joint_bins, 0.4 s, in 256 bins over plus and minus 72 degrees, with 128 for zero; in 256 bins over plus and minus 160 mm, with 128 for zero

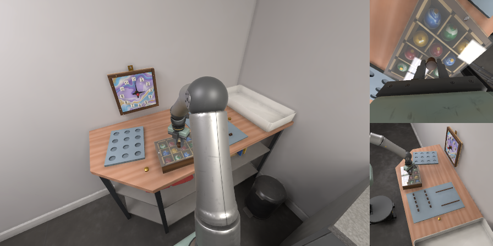R joints 22 31 8 103 -6 46 45, 533 -135 93, 0 0 -100, -82 -57 0, 28. Torso joints 530. Camera 9 109 704, 69 -37 -62, -47 -88 0

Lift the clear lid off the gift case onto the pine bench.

128 126 128 127 129 131 127 0 128
